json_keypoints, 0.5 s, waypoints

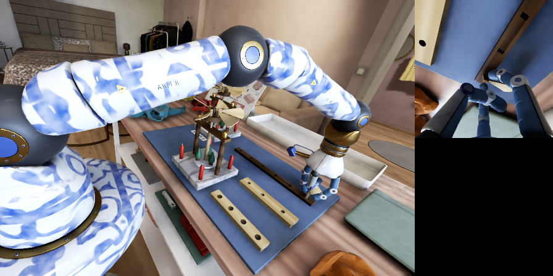R 663 -176 42, 0 0 -100, 100 3 0, 28, tips 0 28 102, 16 9 147, -17 9 146. Base. Camera 129 -324 408, 54 70 -47, 82 -55 14
{"arm": {"points": [663.0, -175.7, 162.5, 639.3, -176.2, 42.4, 687.3, -174.8, 42.5], "thumb": [0.0, 28.4, 102.2], "index": [16.3, 9.0, 146.6], "middle": [-16.7, 9.1, 146.3]}, "base": [0.0, 0.0, 0.000]}

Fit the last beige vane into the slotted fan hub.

{"arm": {"points": [663.1, -175.7, 162.2, 643.8, -176.1, 42.1, 683.2, -174.9, 42.3], "thumb": [0.0, 28.3, 101.6], "index": [10.3, 6.0, 146.6], "middle": [-10.7, 6.1, 146.3]}}
